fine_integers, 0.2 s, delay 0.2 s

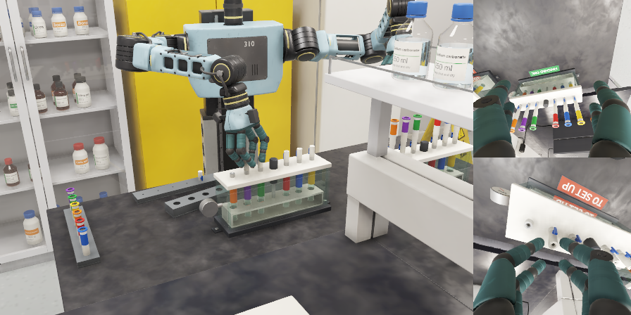R 582 -58 184, 18 19 -96, -61 79 4, 20, tips 19 -18 131, 19 18 131, -19 18 131, -19 -18 131. L 340 462 292, 26 0 -97, 0 100 0, 112, tips 19 66 131, 19 -66 131, -19 -66 131, -19 66 131. Base. Camera 1608 -273 615, -91 16 -38, 18 98 -3
58214,-5763,18372,-9218,27498,1793,1996,1875,-1814,13111,1857,1802,13116,-1857,1768,13118,-1857,-1773,13112,34041,46167,29244,-13,28788,-13,11170,1857,6611,13104,1857,-6609,13104,-1857,-6608,13104,-1857,6614,13101,0,0,0

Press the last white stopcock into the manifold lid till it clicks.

56363,-6672,21288,-6705,28139,1459,2049,1896,-1834,13107,1857,1841,13126,-1857,1808,13130,-1857,-1829,13103,34054,46172,29237,-12,28784,-4,11170,1857,6611,13104,1857,-6609,13104,-1857,-6608,13104,-1857,6614,13101,-19,-14,1
